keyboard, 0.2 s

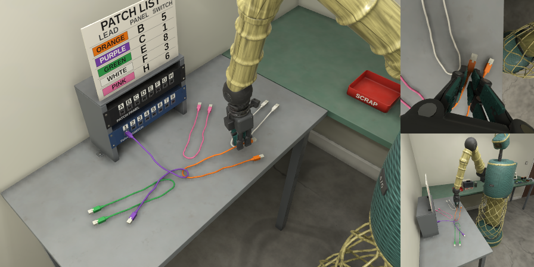R 124 970 908, 12 99 5, 43 0 -90, 12. Base. Camera 1029, -1 72 70, 100 2 0

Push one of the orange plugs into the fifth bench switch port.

> a7 r20 s4 q12 x12
